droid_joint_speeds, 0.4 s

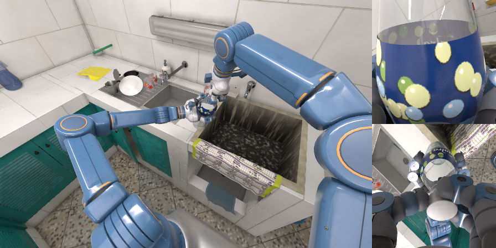R joints -23 52 44 62 -55 75 -154, 511 193 1256, 33 23 -92, -72 -56 -40, 13, tips 0 -16 106, 17 12 106, -22 27 110. L joints -102 -62 -109 110 45 26 -69, 546 216 1135, 66 -75 2, -68 -61 -40, 63, tips 0 44 116, 15 -42 117, -16 -42 117. Torso joints 246. Camera 49 41 1580, 59 35 -73, 52 -86 0

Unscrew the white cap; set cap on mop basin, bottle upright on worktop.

[0.00, -0.02, 0.00, 0.00, 0.01, 0.01, 0.00, 0.91, 0.000, 0.000, 0.000, 0.000, 0.000, 0.000, 0.001, -0.002, -0.002, 0.00, 0.00, 0.00, 0.00, 0.00, 0.00, 0.00, 0.58, 0.000, 0.000, 0.000, 0.000, 0.000, 0.000, 0.003, 0.000, -0.001, 0.000]
